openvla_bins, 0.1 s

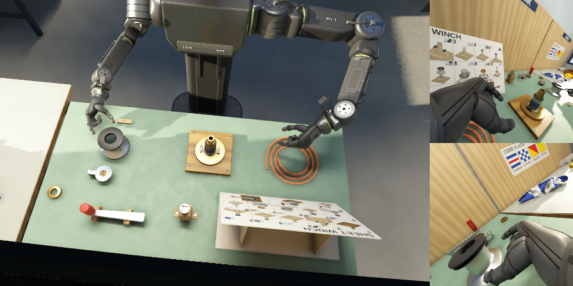R -420 -63 1090, 54 84 -5, -81 51 -27, 47, tips 12 -1 104, 12 80 106, 5 37 63, -9 34 55, -18 33 50. L 229 -23 974, -80 -3 60, 34 -85 40, 25, tips 13 -13 105, 13 -65 106, 6 -37 62, -8 -34 55, -18 -33 50. Camera 1819, 4 -41 -91

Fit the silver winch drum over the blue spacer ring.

128 128 128 128 128 128 149 128 128 128 128 128 128 128 128 128 128 128 128 128 128 128 128 128 128 128 128 128 81 128 128 128 128 128 128 128 128 128 128 128 128 128 128 128
